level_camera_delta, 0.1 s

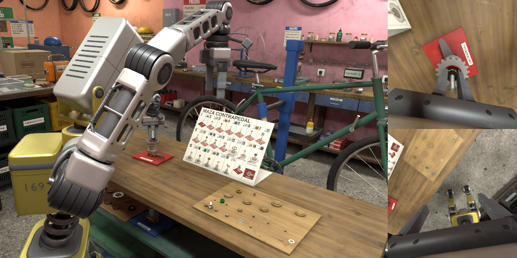R 65 164 882, 0 100 0, 21 0 -98, 110. L -195 543 1528, 0 100 0, -94 0 -33, 21. Base. Camera 661, 1 31 95, 100 -3 0

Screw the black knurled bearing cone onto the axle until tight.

R500500500 L500500501499532499480 B500500500
